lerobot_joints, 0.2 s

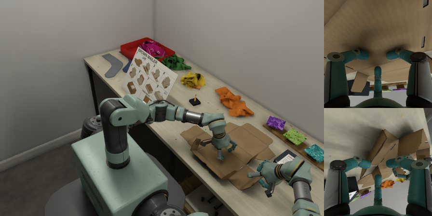R joints 81 42 -85 79 -92 77 98, 600 -172 71, 7 54 -84, -2 84 54, 39, tips 0 -26 131, 25 14 132, -24 14 133. L joints 71 17 -76 79 -147 92 121, 632 31 8, 29 -17 -94, 4 99 -16, 42, tips 0 29 133, 25 -16 133, -24 -14 133. Torso joints 328. Base. Camera -149 -433 984, 48 61 -63, 80 -60 3
{"right_j1.pos": 81.3, "right_j2.pos": 42.1, "right_j3.pos": -85.4, "right_j4.pos": 78.6, "right_j5.pos": -92.3, "right_j6.pos": 76.6, "right_j7.pos": 98.2, "right_grip.pos": 28, "right_thumb_x.pos": 0.0, "right_thumb_y.pos": -26.4, "right_thumb_z.pos": 131.2, "right_index_x.pos": 24.7, "right_index_y.pos": 14.0, "right_index_z.pos": 132.2, "right_middle_x.pos": -24.4, "right_middle_y.pos": 14.1, "right_middle_z.pos": 132.6, "left_j1.pos": 71.3, "left_j2.pos": 16.8, "left_j3.pos": -75.8, "left_j4.pos": 78.7, "left_j5.pos": -146.9, "left_j6.pos": 91.7, "left_j7.pos": 121.5, "left_grip.pos": 29, "left_thumb_x.pos": 0.0, "left_thumb_y.pos": 29.1, "left_thumb_z.pos": 132.7, "left_index_x.pos": 24.9, "left_index_y.pos": -15.7, "left_index_z.pos": 132.7, "left_middle_x.pos": -24.0, "left_middle_y.pos": -14.3, "left_middle_z.pos": 132.5, "t1.pos": 328.3, "forward.pos": 0.0, "left.pos": 0.0, "turn_left.pos": 0.0}

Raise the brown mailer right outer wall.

{"right_j1.pos": 80.7, "right_j2.pos": 41.8, "right_j3.pos": -85.4, "right_j4.pos": 78.1, "right_j5.pos": -92.1, "right_j6.pos": 76.3, "right_j7.pos": 98.0, "right_grip.pos": 31, "right_thumb_x.pos": 0.0, "right_thumb_y.pos": -33.9, "right_thumb_z.pos": 136.2, "right_index_x.pos": 23.9, "right_index_y.pos": 13.6, "right_index_z.pos": 132.2, "right_middle_x.pos": -23.8, "right_middle_y.pos": 14.4, "right_middle_z.pos": 132.6, "left_j1.pos": 70.1, "left_j2.pos": 16.7, "left_j3.pos": -75.7, "left_j4.pos": 78.2, "left_j5.pos": -146.9, "left_j6.pos": 90.7, "left_j7.pos": 121.7, "left_grip.pos": 31, "left_thumb_x.pos": 0.0, "left_thumb_y.pos": 30.4, "left_thumb_z.pos": 135.4, "left_index_x.pos": 28.9, "left_index_y.pos": -14.7, "left_index_z.pos": 134.7, "left_middle_x.pos": -24.4, "left_middle_y.pos": -14.3, "left_middle_z.pos": 132.0, "t1.pos": 327.9, "forward.pos": -0.1, "left.pos": -0.1, "turn_left.pos": 0.0}
